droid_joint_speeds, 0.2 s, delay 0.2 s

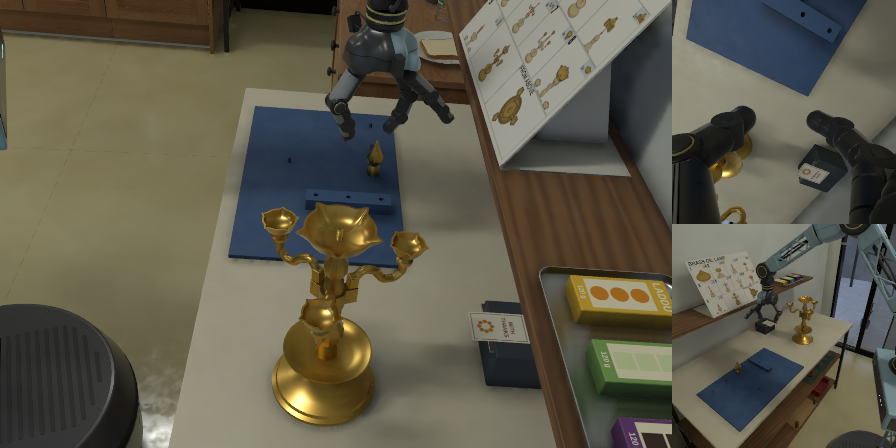R joints 33 37 18 89 -13 56 -15, 737 -264 280, 0 0 -100, 100 6 0, 51, tips 0 -41 176, 30 125 157, 0 34 178, -30 125 157. Torso joints 564. Camera 301 -1159 906, 31 70 -65, 94 -34 8

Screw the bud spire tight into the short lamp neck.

[-0.21, 0.31, 0.17, -0.14, -0.28, -0.05, -0.61, 0.67, 0.000, 0.000, 0.000, 0.000, 0.000, 0.000, 0.000, 0.000, 0.000, 0.000, 0.000, 0.000, 0.000]
